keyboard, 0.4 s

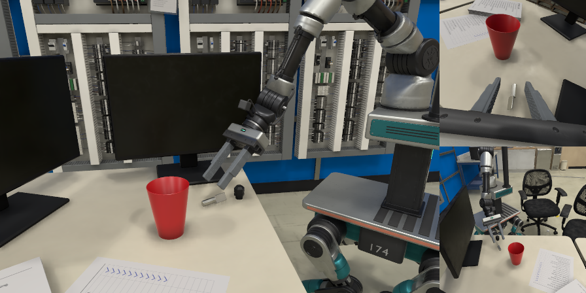R -16 344 760, -60 67 -44, -59 0 80, 56. Camera 416, 0 31 95, 100 1 0

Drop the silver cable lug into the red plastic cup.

> a2 f10 w1
